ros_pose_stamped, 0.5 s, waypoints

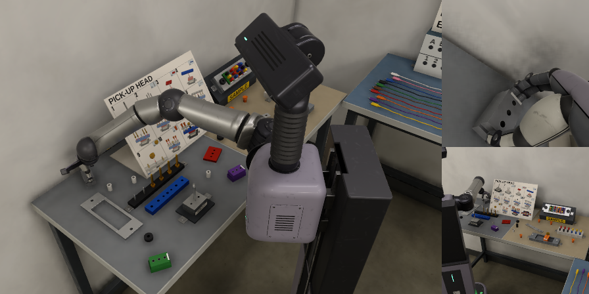R 653 -295 881, 0 0 -100, 56 -83 0, 51, tips 13 7 104, 20 71 106, 5 70 106, -8 34 55. Base. Camera 161 653 1833, 3 -76 -65, -100 -5 0
pose: {position: {x: 0.6531, y: -0.2953, z: 0.8810}, orientation: {x: -0.956, y: -0.294, z: 0.000, w: 0.001}}
gripper: {position: 0.0509}
thumb: {thumb_x: 0.0131, thumb_y: 0.0070, thumb_z: 0.1045}
index: {index_x: 0.0200, index_y: 0.0710, index_z: 0.1057}
middle: {middle_x: 0.0053, middle_y: 0.0699, middle_z: 0.1058}
ring: {ring_x: -0.0085, ring_y: 0.0336, ring_z: 0.0553}
base: {forward: 0.0000, left: 0.0000, turn_left: 0.000}

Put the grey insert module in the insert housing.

gripper: {position: 0.0330}
thumb: {thumb_x: 0.0140, thumb_y: 0.0238, thumb_z: 0.1024}
index: {index_x: 0.0192, index_y: 0.0635, index_z: 0.1047}
middle: {middle_x: 0.0048, middle_y: 0.0621, middle_z: 0.1037}
ring: {ring_x: -0.0085, ring_y: 0.0336, ring_z: 0.0533}
base: {forward: 0.0000, left: 0.0001, turn_left: 0.000}
